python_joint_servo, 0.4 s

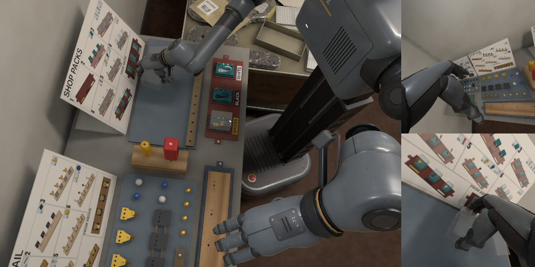R joints 4 33 -35 92 -9 -68 83, 531 -298 42, 2 -1 -100, 78 -63 2, 77, tips 17 0 123, 28 93 125, 6 94 124, -13 40 66. L joints 21 87 13 124 84 -91 39, 500 347 557, 0 0 -100, -100 0 0, 96, tips 17 13 122, 29 -106 123, 6 -107 125, -18 -107 121. Torso joints 813. Base. Camera 628 347 1097, -17 -32 -93, -94 34 6
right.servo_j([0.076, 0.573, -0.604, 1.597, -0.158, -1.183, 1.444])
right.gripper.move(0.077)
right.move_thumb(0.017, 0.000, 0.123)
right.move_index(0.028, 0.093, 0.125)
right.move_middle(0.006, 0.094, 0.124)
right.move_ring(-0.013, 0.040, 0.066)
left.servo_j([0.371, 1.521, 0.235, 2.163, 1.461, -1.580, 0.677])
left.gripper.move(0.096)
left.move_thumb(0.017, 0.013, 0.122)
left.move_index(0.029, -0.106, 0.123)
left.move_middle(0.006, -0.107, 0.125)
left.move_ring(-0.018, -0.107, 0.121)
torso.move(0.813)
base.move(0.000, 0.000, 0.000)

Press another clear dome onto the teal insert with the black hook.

right.gripper.move(0.058)
right.move_thumb(0.018, 0.025, 0.123)
right.move_index(0.027, 0.081, 0.125)
right.move_middle(0.006, 0.083, 0.124)
right.move_ring(-0.013, 0.040, 0.064)
